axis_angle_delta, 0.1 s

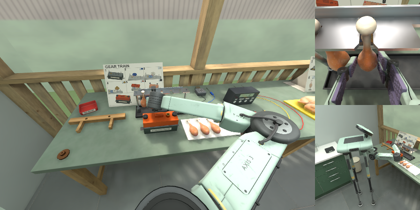R 741 217 888, 69 32 -65, 41 -91 -2, 47. Base. Head 18 40. Camera 237 26 1319, 73 23 -64, 30 -95 0

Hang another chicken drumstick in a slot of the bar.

position: -1.3 -0.7 1.4; rotation: -0.43 0.90 0.00 3.9
base: 0.0 0.0 0.0
